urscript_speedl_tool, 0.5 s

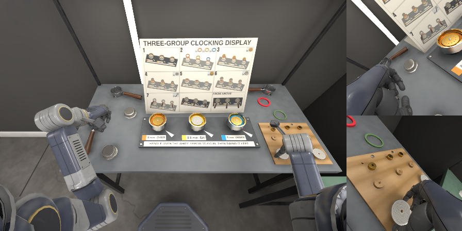R 506 644 266, 1 100 0, 94 -1 34, 35, tips 15 11 124, 15 80 125, 6 44 74, -9 40 65, -21 39 59. L -293 538 350, 0 100 1, -19 1 -98, 4, tips 18 -33 106, 18 -61 108, 7 -43 74, -10 -40 66, -21 -39 60. Base. Head 0 53. Camera 659, 0 80 60, 100 0 0

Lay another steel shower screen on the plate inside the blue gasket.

speedl(in_tool([0.000, 0.000, 0.000, 0.00, 0.00, 0.00]), a=5) # right
rq_move(212) # right
set_thumb([0.000, 0.013, 0.000]) # right
set_index([0.000, -0.010, 0.000]) # right
set_middle([0.000, 0.000, -0.005]) # right
set_ring([-0.001, 0.000, -0.005]) # right
set_little([0.000, 0.000, -0.004]) # right
speedl(in_tool([0.000, 0.000, 0.000, 0.00, 0.00, 0.00]), a=5) # left
rq_move(243) # left
set_thumb([0.000, 0.000, 0.000]) # left
set_index([0.000, 0.000, 0.000]) # left
set_middle([0.000, 0.000, 0.000]) # left
set_ring([0.000, 0.000, 0.000]) # left
set_little([0.000, 0.000, 0.000]) # left
set_base([0.000, 0.000, 0.000])
set_head([0.00, 0.00])
